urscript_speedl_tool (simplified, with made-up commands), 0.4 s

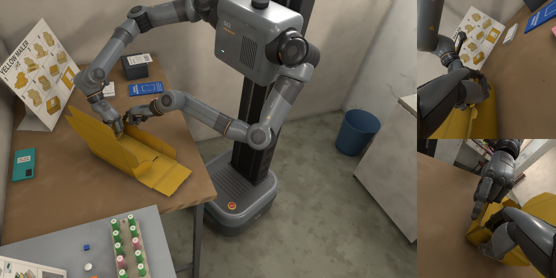R -342 904 896, -6 99 -9, 81 0 -59, 25, tips 17 27 123, 26 69 124, 6 69 124, -13 42 58. L -248 890 904, -31 93 -18, 91 23 -35, 0, tips 35 -77 94, 30 -110 120, 6 -40 64, -13 -37 59. Base. Camera 1743, 4 72 69, 100 -5 0

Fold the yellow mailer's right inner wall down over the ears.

right: speedl(in_tool([0.001, -0.002, 0.001, 0.00, 0.00, 0.00]), a=5)
right: rq_move(241)
right: set_thumb([0.003, 0.019, -0.003])
right: set_index([-0.001, -0.011, -0.002])
right: set_middle([0.000, -0.009, -0.002])
right: set_ring([0.000, 0.000, 0.000])
left: speedl(in_tool([0.000, 0.000, 0.000, 0.00, 0.00, 0.00]), a=5)
left: rq_move(255)
left: set_thumb([0.000, 0.000, 0.000])
left: set_index([0.000, 0.000, 0.000])
left: set_middle([0.000, 0.000, 0.000])
left: set_ring([0.000, 0.000, 0.000])
set_base([0.000, 0.000, 0.000])
